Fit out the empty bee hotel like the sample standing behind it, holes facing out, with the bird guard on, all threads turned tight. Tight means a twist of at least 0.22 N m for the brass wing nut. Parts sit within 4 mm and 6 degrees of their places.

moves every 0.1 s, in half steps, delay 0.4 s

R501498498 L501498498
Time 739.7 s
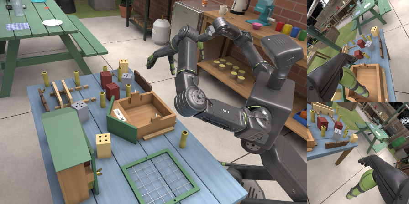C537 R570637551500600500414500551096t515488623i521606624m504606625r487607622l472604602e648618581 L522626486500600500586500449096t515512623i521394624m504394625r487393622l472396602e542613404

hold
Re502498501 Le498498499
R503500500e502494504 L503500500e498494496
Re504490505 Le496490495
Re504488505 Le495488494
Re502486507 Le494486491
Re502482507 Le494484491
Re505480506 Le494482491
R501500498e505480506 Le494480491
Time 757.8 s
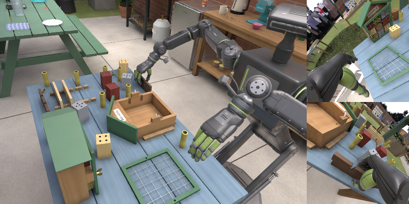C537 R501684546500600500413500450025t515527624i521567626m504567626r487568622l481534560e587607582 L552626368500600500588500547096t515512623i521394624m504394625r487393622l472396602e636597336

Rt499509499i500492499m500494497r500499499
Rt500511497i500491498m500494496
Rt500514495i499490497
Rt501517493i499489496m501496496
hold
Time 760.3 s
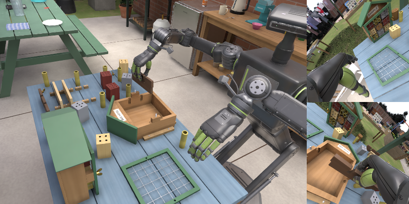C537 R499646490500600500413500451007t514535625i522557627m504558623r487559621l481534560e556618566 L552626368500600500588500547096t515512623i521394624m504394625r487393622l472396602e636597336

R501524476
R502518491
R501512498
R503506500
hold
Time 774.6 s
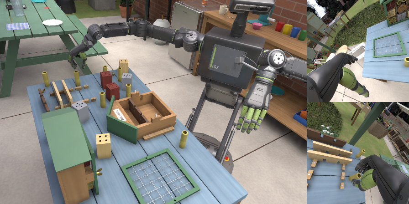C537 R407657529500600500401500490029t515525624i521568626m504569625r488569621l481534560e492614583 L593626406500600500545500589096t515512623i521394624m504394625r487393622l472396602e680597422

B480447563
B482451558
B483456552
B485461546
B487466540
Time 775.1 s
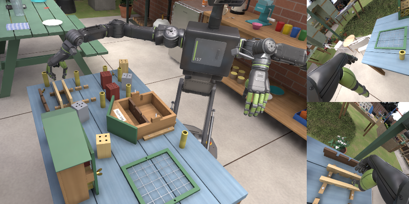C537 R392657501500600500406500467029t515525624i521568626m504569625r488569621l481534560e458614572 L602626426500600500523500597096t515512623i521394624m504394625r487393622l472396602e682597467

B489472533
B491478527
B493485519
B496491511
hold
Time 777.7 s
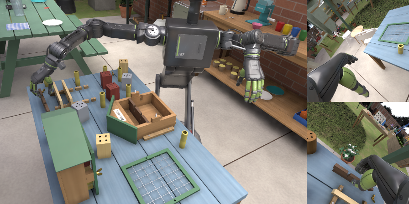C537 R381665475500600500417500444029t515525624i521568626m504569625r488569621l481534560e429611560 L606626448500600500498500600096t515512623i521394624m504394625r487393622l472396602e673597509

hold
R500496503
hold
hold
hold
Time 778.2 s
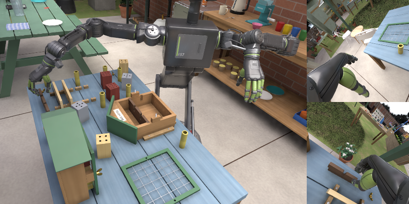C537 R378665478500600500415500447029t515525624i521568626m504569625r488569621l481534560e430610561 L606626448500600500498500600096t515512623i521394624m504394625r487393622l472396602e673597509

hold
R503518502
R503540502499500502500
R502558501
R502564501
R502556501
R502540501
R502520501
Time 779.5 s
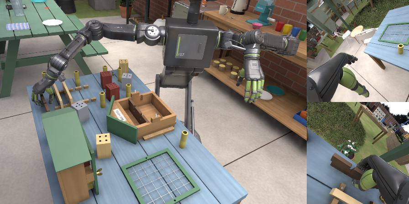C537 R378683478500600500415500447029t515525624i521568626m504569625r488569621l481534560e429613558 L606626448500600500498500600096t515512623i521394624m504394625r487393622l472396602e673597509

R500496503
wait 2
R502496501
hold
Rt500508500i500493500m500492500r499492500
Rt500513500m500491500r499492501
Rt500512500i500493500m500491500r500491500
Ri500493500
Rt500504500i500493500m500497500
Rt500506499i500492499m500496498r500498500
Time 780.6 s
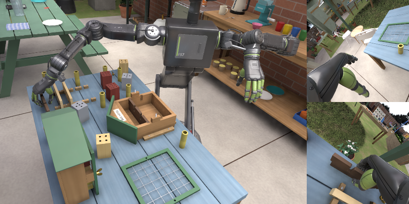C537 R378683478500600500415499447022t515528624i521565626m504565626r487566621l481534560e429613558 L606626448500600500498500600096t515512623i521394624m504394625r487393622l472396602e673597509

Rt500509498i499491498m500495498
Rt500512497i499489497m500495497
Rt501514496
Rt501517494
Rt502520492m501496498
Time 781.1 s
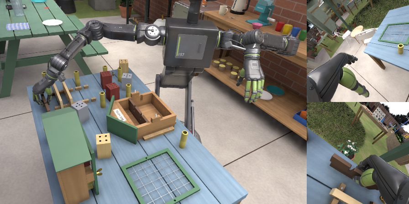C537 R378683478500600500415499447009t515535625i522558627m504559626r488559622l481534560e429613558 L606626448500600500498500600096t515512623i521394624m504394625r487393622l472396602e673597509

hold
hold
hold
hold
R502470501
R502438501
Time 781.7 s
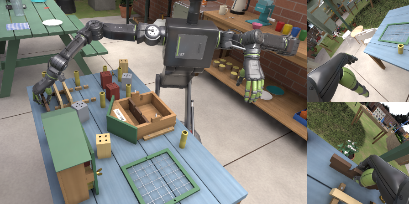C537 R378683478500600500415499447007t515536625i521557627m504558625r487559622l481534560e429613558 L606626448500600500498500600096t515512623i521394624m504394625r487393622l472396602e673597509

R503402502
R508380503500496500500
R523372503500486500500
R542382501500474500500
R569412502500456500500
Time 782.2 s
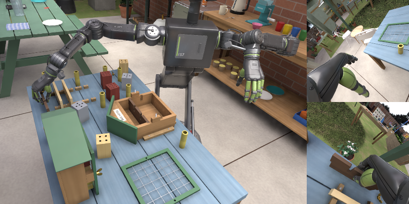C537 R378677478500600500415500447007t515536624i521558627m505559625r487559622l481534560e429611559 L606626448500600500498500600096t515512623i521394624m504394625r487393622l472396602e673597509

R590446500500440500500e506482545
R602474502500434500500e506488542
R607490501498432499500
R607496501498430499500
R606498500500430500500
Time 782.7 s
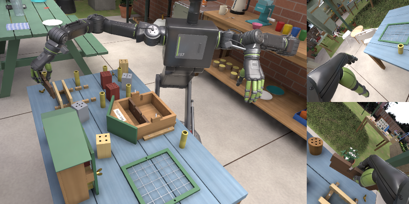C537 R386648478499600500427500432007t515536624i521558627m505559625r487559622l481534560e430606566 L606626448500600500498500600096t515512623i521394624m504394625r487393622l472396602e673597509

R606498500500430500500
R606498500498432499500
R606500500498432499500
R608500499501432498500
R608498499501430498500
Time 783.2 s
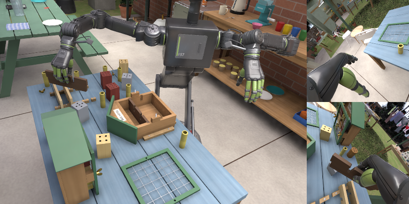C537 R414645478499600500481500402007t515536624i521558627m505559625r487559622l481534560e432603575 L606626448500600500498500600096t515512623i521394624m504394625r487393622l472396602e673597509

R608498499500430500500
R606498500500432500500
R606498500501432498500
R606498500500432497500
R606498500498432499500
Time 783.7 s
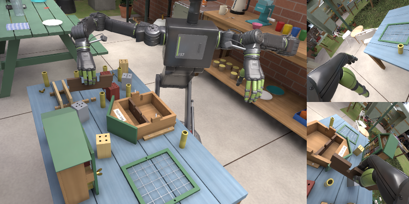C537 R442645478500600500544500410007t515536624i521558627m505559625r487559622l481534560e431606572 L606626448500600500498500600096t515512623i521394624m504394625r487393622l472396602e673597509

R604498501500432500500
R607496501500432500500
R606496503500432500500e522528399
R606496503500432500500e531526396
R606498503500432500500e542524391
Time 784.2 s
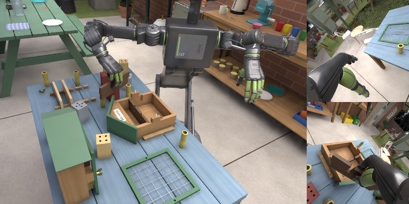C537 R470646477500600500589500454007t515536624i521558627m505559625r487559622l481534560e430613556 L606626448500600500498500600096t515512623i521394624m504394625r487393622l472396602e673597509

R602502502500436500500e554524393
R590512500500444500500e556522407
R574524501501454498500e550520427
R546530502501470498500e531516459
R522526504500486500500
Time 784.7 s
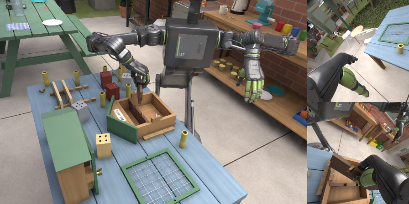C537 R498646477500600500599500517007t515536624i521558627m505559625r487559622l481534560e437621528 L606626448500600500498500600096t515512623i521394624m504394625r487393622l472396602e673597509

R508518503
R503512502500498500500
R500508503
hold
R499500502
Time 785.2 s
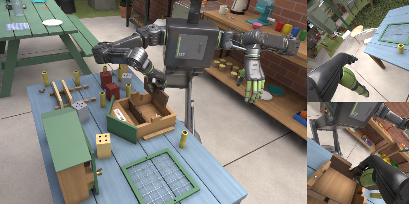C537 R514652477500600501586499551007t515536624i521558627m505559625r487559622l481534560e447625512 L606626448500600500498500600096t515512623i521394624m504394625r487393622l472396602e673596509

hold
R502498501
R502498501
hold
R500498503
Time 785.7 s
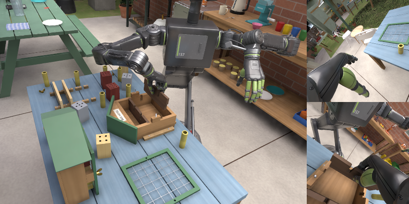C537 R514654477500600501586499552007t515536624i521558627m505559625r487559622l481534560e447626512 L606626448500600500498500600096t515512623i521394624m504394625r487393622l472396602e673596509

hold
hold
hold
hold
hold
R499498502
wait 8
R494484498502500497500
R486474495505502494500
R482482491506502492500
R480498490508502493500
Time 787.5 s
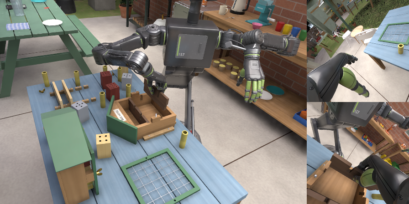C537 R514655477500600501586499552007t515536624i521558627m505559625r487559622l481534560e447627512 L606626448500600500498500600096t515512623i521394624m504394625r487393622l472396602e673596509

R486508492
R495508496
R500506500500500500500
hold
R500500503
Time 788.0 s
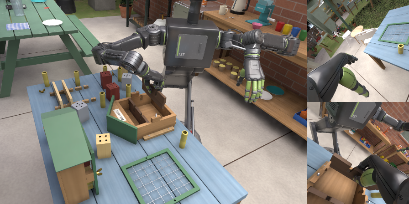C537 R511652475505600506586493550007t515536624i521558627m505559625r487559622l481534560e447626513 L606626448500600500498500600096t515512623i521394624m504394625r487393622l472396602e673596509

R500500503500500500500
hold
hold
hold
hold
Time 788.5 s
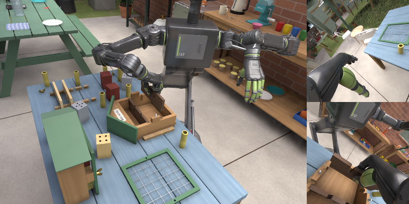C537 R510654474506600507586492550007t515536624i521558627m505559625r487559622l481534560e447627513 L606626448500600500498500600096t515512623i521394624m504394625r487393622l472396602e673596509

hold
R508510503497500510500
R514526505495500524500
R512532507495500524500
R509530504495500519500
R505524504
R500518503
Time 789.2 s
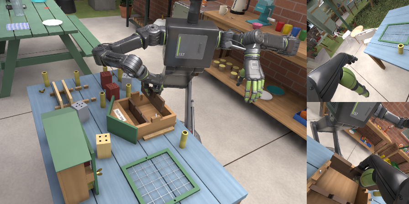C537 R511656475501600506586497550007t515536624i521558627m505559625r487559622l481534560e447627513 L606626448500600500498500600096t515512623i521394624m504394625r487393622l472396602e673596509

R497514500
R497512498
R498516499496500499500
R496520502494500498500
R495524504494500498500
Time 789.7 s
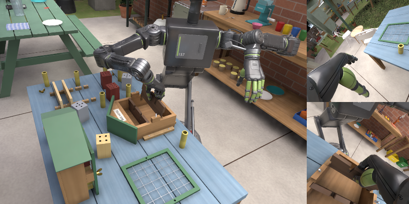C537 R512663475489599503586508550007t515536624i521558627m505559625r487559622l481534560e449629511 L606626448500600500498500600096t515512623i521394624m504394625r487393622l472396602e673596509

R494526501497500498500
R497524500
R497516500498500499500
R500508503
R505502504
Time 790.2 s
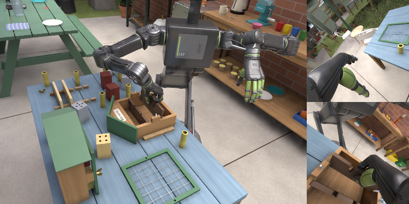C537 R510669475490600500586508550007t515537624i521558627m505559625r487559622l481534560e448631513 L606626448500600500498500600096t515512623i521394624m504394625r487393622l472396602e673596509

R506502505t500502500m499499500r500499499
R506500505t499503500r500498499
R506500505501500498500t499506500m498498501r500498498
R503500502502500497500t500511498r500499500
R498500499506498489500t501516496m501500500r500501500
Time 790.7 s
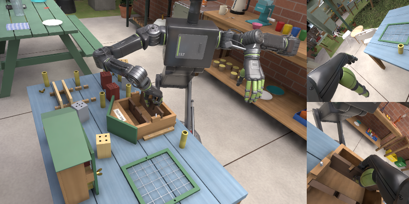C537 R510673475491600499586508550007t515537624i521558627m505559625r487559622l481534560e447632514 L606626448500600500498500600096t515512623i521394624m504394625r487393622l472396602e673596509

R494502498509498482500t501519493m501501499r500501501e496502505
R492504497509500482500
R494504498509502484500
R497502500504500491500t501504498
R500498500t501505498m501497499
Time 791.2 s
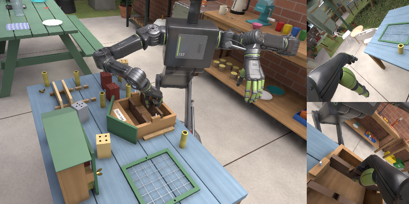C537 R511674475497600503586501551008t515534626i521556627m503558626r487558621l481534560e447633514 L606626448500600500498500600096t515512623i521394624m504394625r487393622l472396602e673596509

R500496500500500500500t501507498m501496499
Rt501511497m501496499
R499500502t501514496m500496499
R499510502t501516495
R499522502
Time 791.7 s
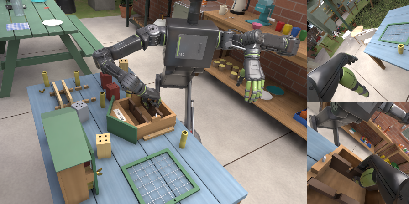C537 R510675474506600508586491550008t515535625i521557627m504559625r487559622l481534560e447634516 L606626448500600500498500600096t515512623i521394624m504394625r487393622l472396602e673597509

R499528502
R499526502502500501500t500503499m500500499
R499514502t500505499
Rt500507499
R497500500t501510498m499499499r500498499
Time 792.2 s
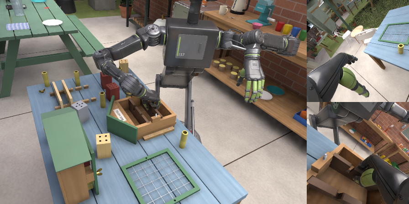C537 R510678474507599508586490550007t515536625i521558627m504558626r487559622l481534560e447635516 L606626448500600500498500600096t515512623i521394624m504394625r487393622l472396602e673597509

Rt501513497m499498499
Rt500499499i500507501m500507500r500507500
Rt500485499m501508499r501508499
Rt502487498i499507500m503508498r502507498
Rt501484499i500507500m501507500r501507500
Rt500494500i500507500m500503501r499504501
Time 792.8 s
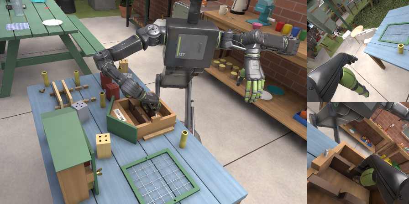C537 R510681475506599509586490550008t515536625i521558627m503559625r487559622l481534560e447637516 L606626448500600500498500600096t515512623i521394624m504394625r487393622l472396602e673597509

Rt499500501i500505500r499502501
Rt499504501i500502499m499499501
Ri500501499r500499500
Rt500503500i500500499
Ri500498499
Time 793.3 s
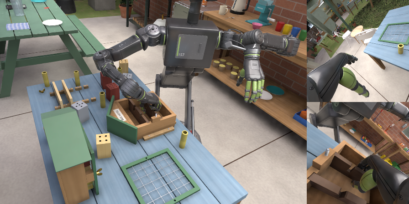C537 R510681474506599509586490550035t516520624i521569628m505570625r488570621l481534560e447637516 L606626448500600500498500600096t515512623i521394624m504394625r487393622l472396602e673597509

Ri500498499
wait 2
R500472503
R498442503500502500500
R486414505499510502500
R470404510499522502500
R442432514499542502500
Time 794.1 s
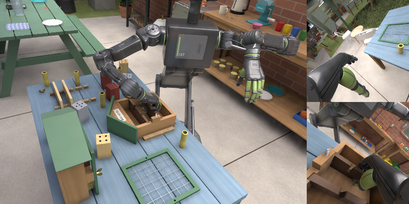C537 R510681474506599509586490550029t515525625i521568626m504569625r488569621l481534560e447637516 L606626448500600500498500600096t515512623i521394624m504394625r487393622l472396602e673597509

R421474515498558503500
R410494517498566503500
R410498517499568502500
R411498518500566503500
R412498516499566504500
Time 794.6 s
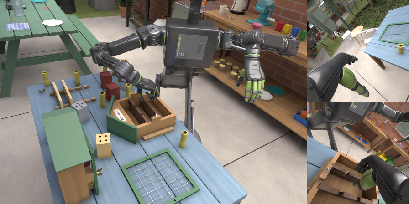C537 R503662476506600506594492535029t515525625i521568626m504569625r488569621l481534560e441629523 L607626448500600500498500600096t515512623i521394624m504394625r487393622l472396602e673597509

R412498516499566504500
R412498516502566504500e498446589
R412498516502566504500e505456579
R412498516502566504500
R411498518502566504500
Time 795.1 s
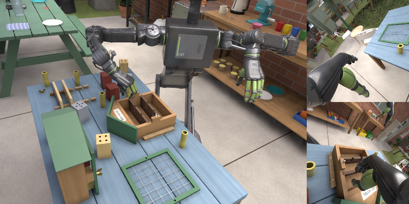C537 R479662480505600501596495474029t515525625i521568626m504569625r488569621l481534560e430616553 L606626448500600500498500600096t515512623i521394624m504394625r487393622l472396602e673597509

R412498516502566504500
R412498516503566502500
R412498516503566502500
R414496515503564502500
R414496515504566501500
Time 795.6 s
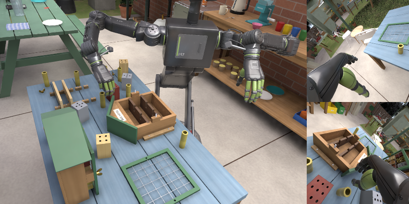C537 R454662484503600501563499422029t515525625i521568626m504569625r488569621l481534560e431603574 L606626448500600500498500600096t515512623i521394624m504394625r487393622l472396602e673597509

R412498516504566501500
R412498516504566501500
R414496515504566501500
R414498515506566499500
R411498515504568498500
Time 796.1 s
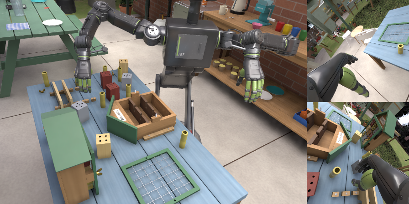C537 R430662488502600503506503400029t515525625i521568626m504569625r488569621l481534560e435592582 L606626448500600500498500600096t515512623i521394624m504394625r487393622l472396602e673597509

R411500515504568498500
R415502516504564498500
R421504515504560498500
R440510512501546498500
R461514508501532498500
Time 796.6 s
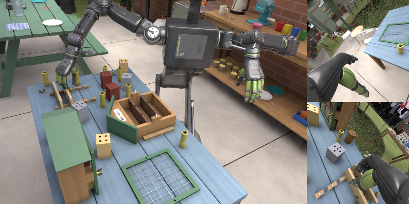C537 R406662492505600505447507415029t515525625i521568626m504569625r488569621l481534560e438584577 L606626448500600500498500600096t515512623i521394624m504394625r487393622l472396602e673597509

R481512505
R496506502502504501500
hold
R504500501
hold
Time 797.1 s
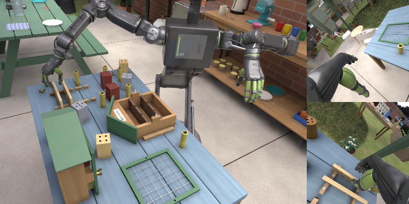C537 R387664495509599505414510449029t515525625i521568626m504569625r488569621l481534560e436585569 L606626448500600500498500600096t515512623i521394624m504394625r487393622l472396602e673597509

hold
hold
hold
hold
R504496501
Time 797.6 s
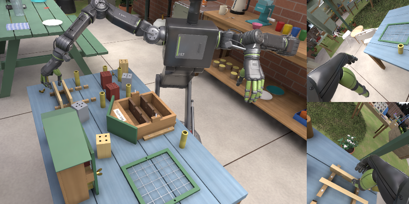C537 R387666495509599505414510451029t515525625i521568626m504569625r488569621l481534560e435586568 L606626448500600500498500600096t515512623i521394624m504394625r487393622l472396602e673597509

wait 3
R507514510
R512532517500502500500
R510552513
R505564506
R502558501
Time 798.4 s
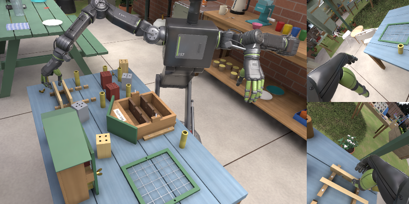C537 R387666495509600505414510451029t515525625i521568626m504569625r488569621l481534560e435586568 L606626448500600500498500600096t515512623i521394624m504394625r487393622l472396602e673597509

R500540500
R502520501
R503506502
hold
hold
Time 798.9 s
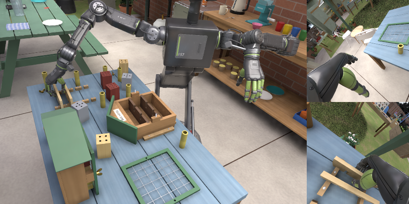C537 R388680497509599505413510451029t515525625i521568626m504569625r488569621l481534560e434590566 L606626448500600500498500600096t515512623i521394624m504394625r487393622l472396602e673597509

hold
Rt500509500i500494500m500493500r500492500
Rt500513499i501493500m500491500
Rt500512500i500493500m500491500r500491500
Ri500493500
Ri499493500m500494499
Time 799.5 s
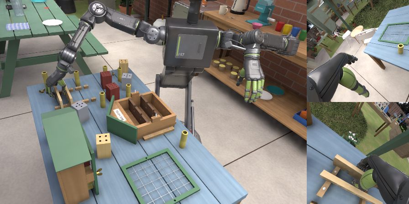C537 R388682497509599505413510451029t515525625i521568626m504569625r488569621l481534560e433591565 L606626448500600500498500600096t515512623i521394624m504394625r487393622l472396602e673597509

Rt500505499i500493499m500492498r500497500
Rt500508498i500493499m500490497r500496500
Rt500511497i500491499m501490496
Rt500513495i499491498m501490495r500496499
Rt501516494i499491497r500497498
